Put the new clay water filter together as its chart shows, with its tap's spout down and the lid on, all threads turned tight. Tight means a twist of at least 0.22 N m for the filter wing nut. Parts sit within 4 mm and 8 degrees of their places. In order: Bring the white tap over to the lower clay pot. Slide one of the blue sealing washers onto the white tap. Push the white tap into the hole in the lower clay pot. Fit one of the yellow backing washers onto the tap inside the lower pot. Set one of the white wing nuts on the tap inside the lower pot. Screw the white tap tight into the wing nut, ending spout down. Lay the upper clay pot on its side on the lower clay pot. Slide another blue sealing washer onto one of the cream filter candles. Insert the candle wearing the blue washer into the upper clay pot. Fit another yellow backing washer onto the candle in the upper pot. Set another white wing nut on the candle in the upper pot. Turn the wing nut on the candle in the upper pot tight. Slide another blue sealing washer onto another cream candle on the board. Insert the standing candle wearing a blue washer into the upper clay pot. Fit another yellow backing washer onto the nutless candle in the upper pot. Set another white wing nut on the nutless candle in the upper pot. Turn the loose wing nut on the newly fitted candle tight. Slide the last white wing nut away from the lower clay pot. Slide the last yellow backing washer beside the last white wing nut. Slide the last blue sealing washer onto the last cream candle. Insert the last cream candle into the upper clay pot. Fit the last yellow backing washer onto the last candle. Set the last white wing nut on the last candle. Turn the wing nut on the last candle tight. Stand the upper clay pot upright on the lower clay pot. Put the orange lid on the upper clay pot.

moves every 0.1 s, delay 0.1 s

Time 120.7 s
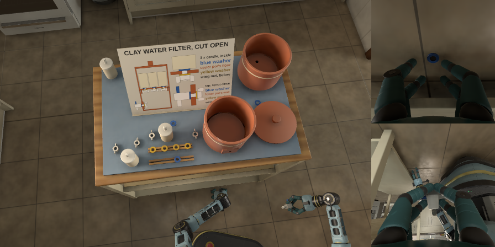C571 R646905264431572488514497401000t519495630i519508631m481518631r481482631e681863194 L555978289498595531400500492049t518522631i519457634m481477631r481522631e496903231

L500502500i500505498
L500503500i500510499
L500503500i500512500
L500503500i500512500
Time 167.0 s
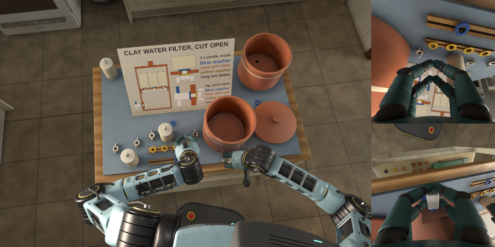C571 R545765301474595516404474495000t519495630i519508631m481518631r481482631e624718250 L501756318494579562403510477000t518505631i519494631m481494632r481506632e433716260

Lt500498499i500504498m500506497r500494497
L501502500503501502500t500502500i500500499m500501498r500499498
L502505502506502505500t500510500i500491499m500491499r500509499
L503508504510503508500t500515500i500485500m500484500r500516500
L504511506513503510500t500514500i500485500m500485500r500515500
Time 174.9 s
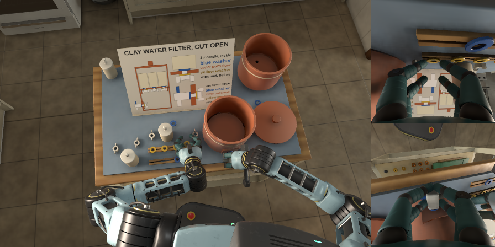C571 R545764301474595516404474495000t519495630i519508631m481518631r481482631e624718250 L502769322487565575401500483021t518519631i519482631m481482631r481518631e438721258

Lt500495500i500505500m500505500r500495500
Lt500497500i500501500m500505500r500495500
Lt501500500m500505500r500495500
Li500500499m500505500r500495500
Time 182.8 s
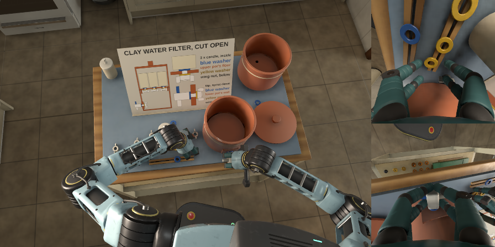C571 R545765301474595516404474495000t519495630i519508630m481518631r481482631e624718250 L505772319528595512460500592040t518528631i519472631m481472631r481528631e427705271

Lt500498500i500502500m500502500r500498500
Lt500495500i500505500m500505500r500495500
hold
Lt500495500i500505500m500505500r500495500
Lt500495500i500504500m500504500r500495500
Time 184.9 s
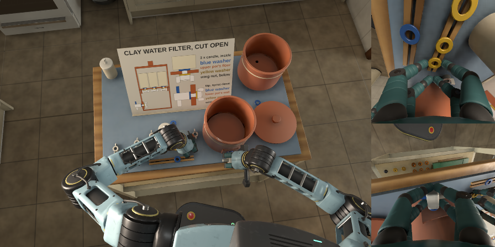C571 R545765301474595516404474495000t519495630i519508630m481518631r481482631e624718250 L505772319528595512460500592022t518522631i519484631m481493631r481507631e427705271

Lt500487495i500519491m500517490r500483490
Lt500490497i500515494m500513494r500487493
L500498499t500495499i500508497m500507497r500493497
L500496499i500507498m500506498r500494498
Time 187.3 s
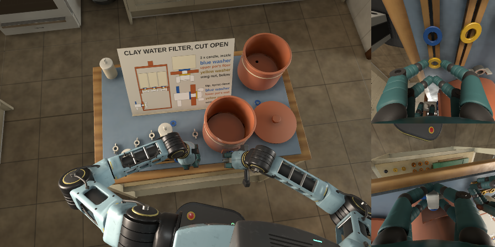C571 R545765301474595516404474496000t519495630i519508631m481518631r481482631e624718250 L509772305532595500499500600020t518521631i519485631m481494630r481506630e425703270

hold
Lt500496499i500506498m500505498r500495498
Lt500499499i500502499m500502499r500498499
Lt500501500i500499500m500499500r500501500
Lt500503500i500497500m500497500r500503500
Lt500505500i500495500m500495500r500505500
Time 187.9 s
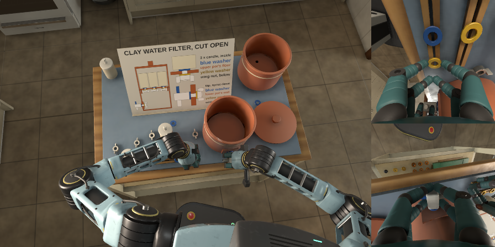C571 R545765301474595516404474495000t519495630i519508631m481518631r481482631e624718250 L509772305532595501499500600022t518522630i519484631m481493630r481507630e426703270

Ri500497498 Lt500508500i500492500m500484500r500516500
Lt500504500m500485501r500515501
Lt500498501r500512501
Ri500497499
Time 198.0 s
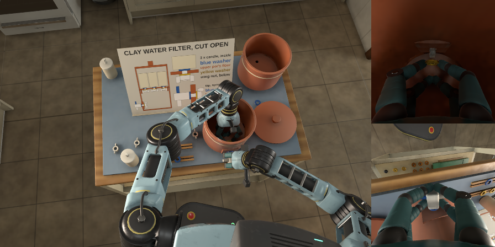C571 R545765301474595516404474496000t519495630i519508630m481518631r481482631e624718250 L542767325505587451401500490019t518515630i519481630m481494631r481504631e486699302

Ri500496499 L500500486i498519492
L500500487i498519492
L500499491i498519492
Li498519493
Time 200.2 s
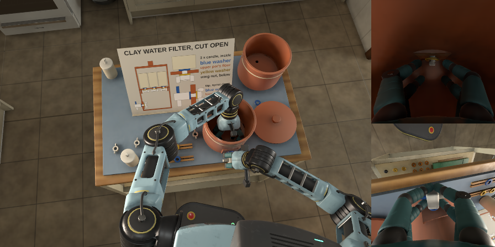C571 R545765301474595516404474495000t519495630i519508631m481518631r481482631e624718250 L542767322505587452401500490038t518525632i519472631m481475631r481525631e483700301

L499460507r500501500
L499442504503500500500r500501500
L498430502
Ri500497498 L497424500500499501500m500500501
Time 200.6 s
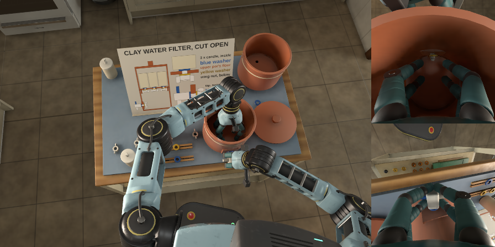C571 R545765301474595516404474495000t519495630i519508631m481518631r481482631e624718250 L542755325504590456401500490035t518525631i519475631m481475631r481525631e479695304

L489427500498494505500e488472510
L477436499496487511500e483466510
L460449498495479518500e473460509
L445462496494470526500e465456506
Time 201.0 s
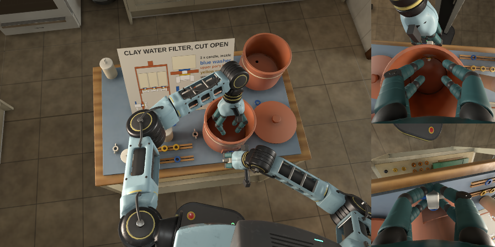C571 R545765301474595516404474495000t519495630i519508630m481518631r481482631e624718250 L538732325503590456402494482034t518525631i519475631m481475631r481525631e474687307

L433473495494464531500e461458502
L427481495494461535500e462459498
L424488495495460536500e462464494
Re500500501 L423494495497461538500e465469491
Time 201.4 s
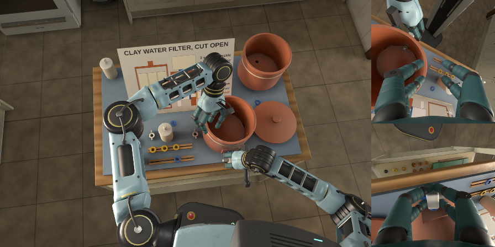C571 R545765301474595516404474495000t519495630i519508630m481518631r481482631e624718250 L517724324492586450423462449034t518525631i519475631m481475632r481525631e461673308

L423497495499462539500e469472489
L423499495500463540500e470479487
L424502495502463541500
L426507495504464542500
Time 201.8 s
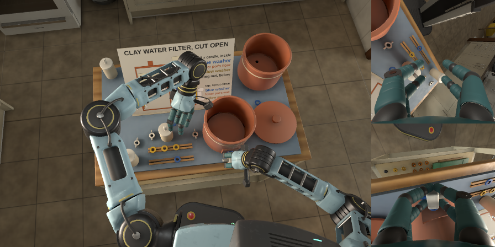C571 R545764301474595516404474496000t519495630i519508630m481518631r481482631e624718250 L493723323480579443471439426034t518525631i519475631m481475632r481525631e449664305

L432518495506466543500
L440532496507467543500
L448546496509468544500
L453556496511470544500
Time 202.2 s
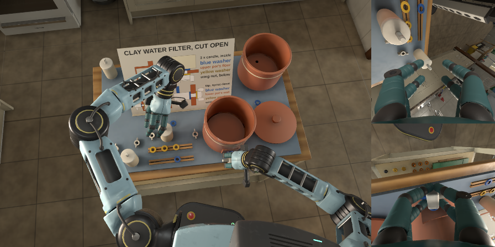C571 R545765301474595516403474495000t519495630i519508630m481518631r481482631e624718250 L471729322468571437529444423034t518525631i519475631m481475632r481525631e442664301

L456561496512472544500e515525507
L458561497513474543500
L464554497513478538500
L473541497511484530500
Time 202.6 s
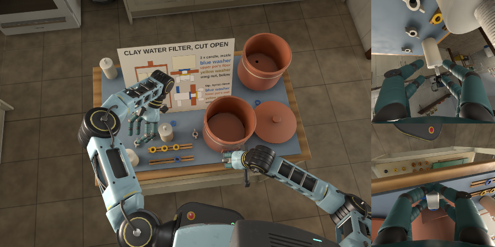C571 R545765301474595516404474495000t519495630i519508630m481518631r481482631e624718250 L457748321458560432572477435034t518525631i519475631m481475632r481525631e446672303

L482527498508491520500
L491514498
L496506498503499504500
L499501499
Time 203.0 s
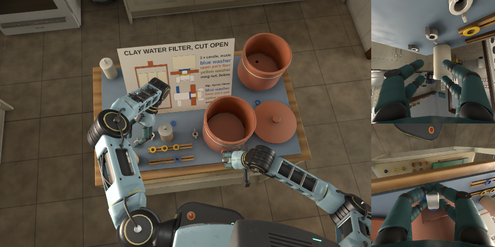C571 R545764301474595516403474495000t519495630i519508630m481518631r481482631e624718250 L451757321452555432582499442034t518525631i519475631m481475632r481525631e450678304

hold
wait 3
L501499498
L502499498
hold
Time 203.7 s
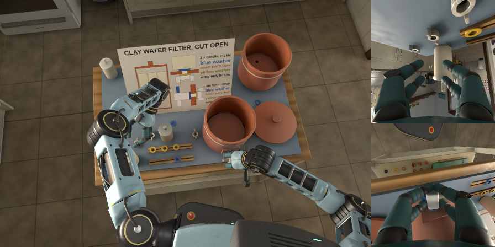C571 R545765301474595516404474496000t519495630i519508630m481518631r481482631e624718250 L451757321452556433582500442034t518525631i519475631m481475632r481525631e450678304

hold
hold
hold
L500504499
L500509499
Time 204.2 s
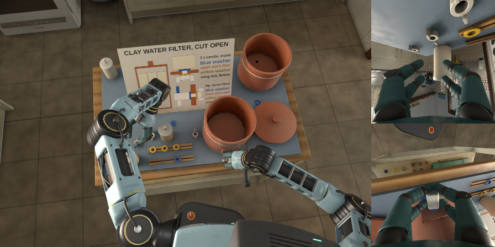C571 R545765301474595516404474495000t519495630i519508630m481518631r481482631e624718250 L451757321452556433582500442034t518525631i519475631m481475632r481525631e450678304

L500516499
L500522499500501500500
L500526499
L500527499500502500500
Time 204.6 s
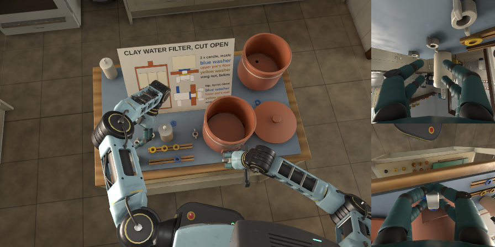C571 R545765301474595516403474496000t519495630i519508630m481518631r481482631e624718250 L451762321452556432582500442034t518525631i519475631m481475632r481525631e452682304

Ri500496499 L501523499
L501517499
L501510499
hold
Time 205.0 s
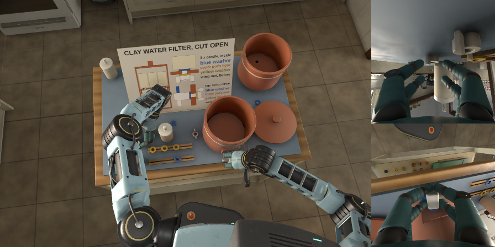C571 R545765301474595516403474496000t519495630i519508630m481518631r481482631e624718250 L451770321451556433581499441034t518525631i519475631m481475632r481525631e457688304

L500501499
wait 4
Lt500494500i500505500m500506500r500495500
hold
Lt500494500i500506500m500506500r500495500
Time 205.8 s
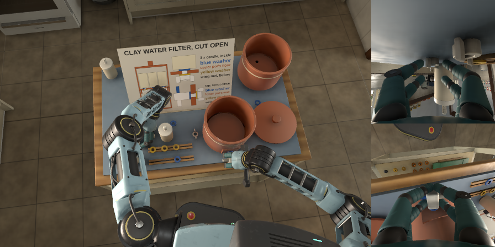C571 R545765301474595516404474496000t519495630i519508631m481518631r481482631e624718250 L451770321451556433581500441032t518524632i519476631m481476632r481524631e457689304

Lt500494500i500506500m500506500r500495500
Lt500494499i500506499m500506499r500495500
Lt500494499i500506499m500506499r500495500
Lt500499500i500501500m500506500r500495500
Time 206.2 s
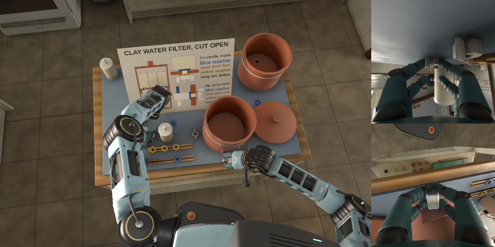C571 R545765301474595516404474495000t519495630i519508631m481518631r481482631e624718250 L451770321451556433581500441020t518516631i519480632m481484631r481518631e457689304

Lr500495500
Lm500505500r500495500
Li500502499m500505500r500495500
Lm500505500r500495500
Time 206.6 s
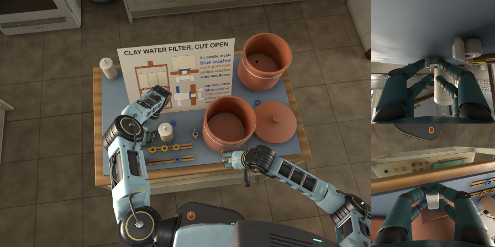C571 R545765301474595516404474495000t519495630i519508631m481518631r481482631e624718250 L451770321451556433581500441020t518516632i519480632m481490631r481512631e457689304

Lm500505500r500495500
Li500501500r500495500
Lt500495498i500507498m500505497r500495498
Lt500487494i500519493m500517490r500484491
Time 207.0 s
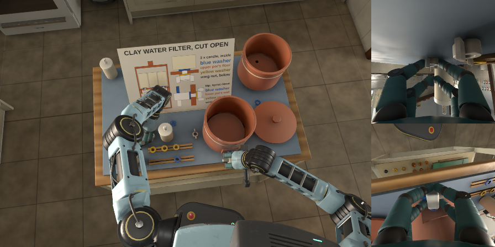C571 R545765301474595516404474495000t519495630i519508631m481518631r481482631e624718250 L451770321451556433581500441020t518516632i519480631m481494632r481508631e457689304

Lt500480490i500530485m500527482r500474483
Lt500482492i500529486
L501497499t500482492i500531484m500527482r500474483
Ri500497498 L501493499t500487495i500523490m500520488r500481489
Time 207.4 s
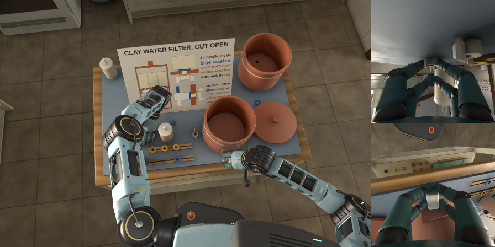C571 R545765301474595516404474495000t519495630i519508631m481518631r481482631e624718250 L451771321451556433581500441015t518513630i519481631m481496630r481506630e457689304

L500488499t500492497i500516494m500513493r500488494
L501478501499501499500e493484502
Ri500497499 L504465503498503495500e488474503
L511452505495507488500e484466502
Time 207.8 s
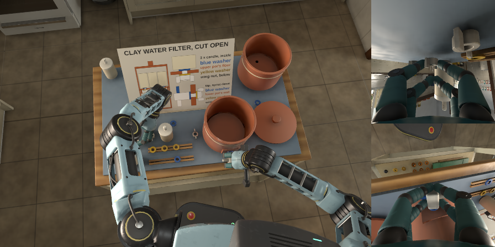C571 R545765301474595516404474495000t519495630i519508630m481518631r481482631e624718250 L451768321451556433580500440016t518514630i519481631m481496630r481507630e456686304

L520442505492512478500t500490496i500517493m500514492r500486492e480461500
L529436504489518469500t500488495i500521491m500517490r500483490
L535432503487523463500t500486494i500524489m500520488r500480488
L540431501487526460500t500484493i500526488m500523486r500477487
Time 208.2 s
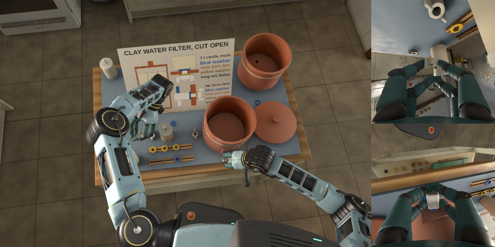C571 R545765301474595516404474496000t519495630i519508630m481518631r481482631e624718250 L456751323455561435571480432016t518514630i519482631m481496630r481507630e449674304

L542432501487528458500t500482492i500529486m500525484r500475485
L546439500488530458500t500480491i500531483m500528481r500473482e497472498
L553451501489531459500e508477503
Ri500496499 L561466501491532459500e517485508
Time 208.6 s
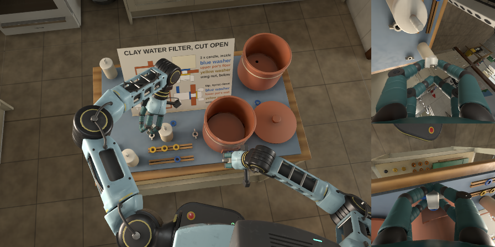C571 R545765301474595516404474495000t519495630i519508630m481518631r481482631e624718250 L469730324465571439531447421015t518513630i519482631m481496630r481506630e443664302

L570480501492533459500m500527481e524495511
L575490501494535460500e529503513
L579496501496536460500e534506514
L580499501498536461500e537509514
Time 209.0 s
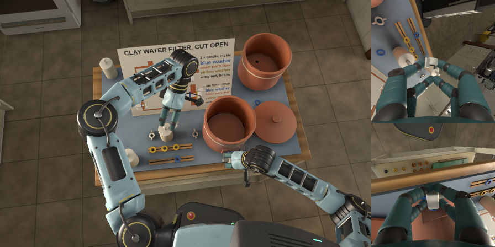C571 R545765301474595516403474496000t519495630i519508631m481518631r481482631e624718250 L490722325477579443476438425015t518513630i519482631m481496630r481506630e449660305

L580502501499537461500e538512512
L579506500501537462500e540512511
L578512500503538462500
L574518501504537464500
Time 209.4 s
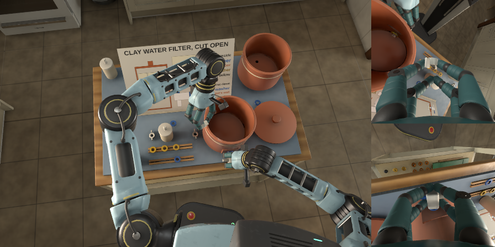C571 R545765301474595516403474495000t519495630i519508631m481518631r481482631e624718250 L515722326489585448427457447015t518513630i519482631m481496630r481506630e461663309

L568526501505535468500
L554536501505528474500
L538547500505519482500
L522556500503511489500
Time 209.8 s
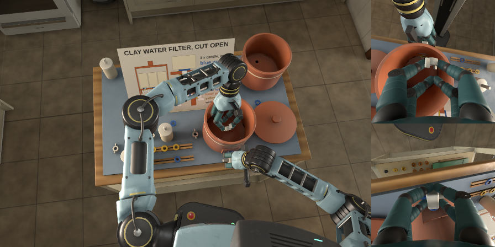C571 R545765301474595516404474496000t519495630i519508631m481518631r481482631e624718250 L537730327500588453403490480015t518513630i519482631m481496630r481506630e474670310

L510563501
L503564501
L500561500
L500553499
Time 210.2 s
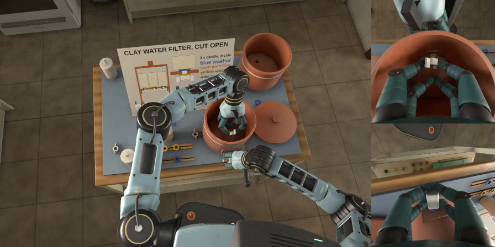C571 R545765301474595516404474496000t519495630i519508631m481518631r481482631e624718250 L543748328504589455401499490015t518513630i519482631m481496630r481506630e480680309

L499544499
L500533499
L499523499
L500513499
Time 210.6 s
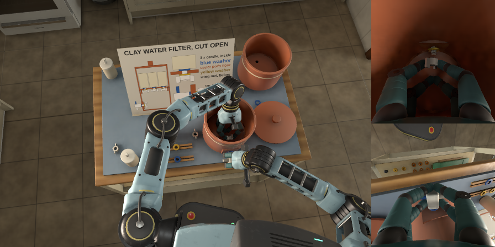C571 R545765301474595516404474496000t519495630i519508631m481518631r481482631e624718250 L543763328504589455401499490015t518513630i519482631m481496630r481506630e485688306

L500507498t500486495i500524489m500520488r500480489
Lt500492498i500516494m500512494r500488494
hold
L499499499i500515494
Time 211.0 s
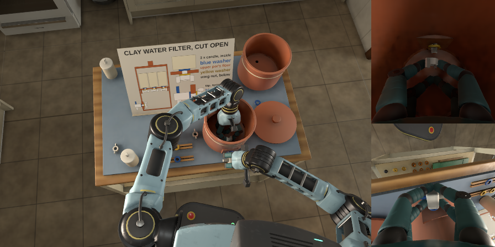C571 R545765301474595516404474495000t519495630i519508631m481518631r481482631e624718250 L543767328504589455401500490016t518514631i519482631m481496630r481507630e486690306

L499499499t500490496
hold
hold
L499499499
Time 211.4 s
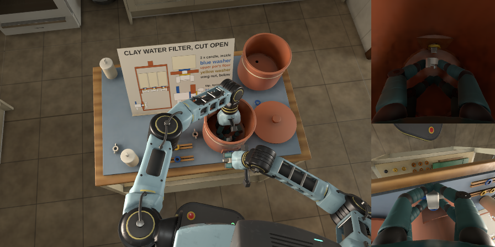C571 R545765301474595516404474495000t519495630i519508631m481518631r481482631e624718250 L543767328504589455401500490016t518514631i519482631m481496630r481507630e486690306

L498499499
hold
hold
Ri500497498
